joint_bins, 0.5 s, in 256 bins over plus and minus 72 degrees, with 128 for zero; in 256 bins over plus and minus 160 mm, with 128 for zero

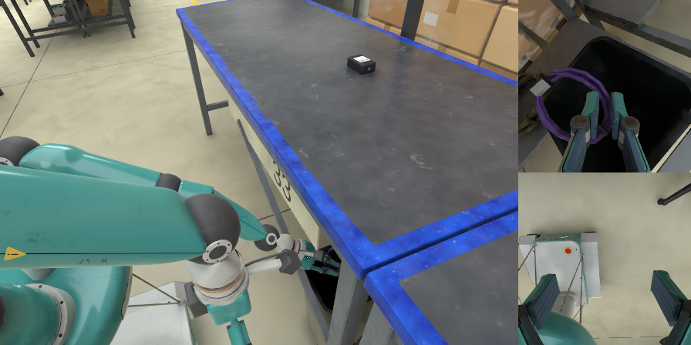R joints 8 13 114 -25 53 7, 418 -304 816, 0 0 -100, 0 -100 0, 96. L joints -14 111 27 -148 6 -87, 731 -117 485, 72 -35 -60, -66 -61 -44, 12. Torso joints 384. Camera 419 -518 1295, 21 72 -66, 93 -35 -8

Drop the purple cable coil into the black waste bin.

128 128 128 128 128 128 255 128 127 130 117 129 139 149 128
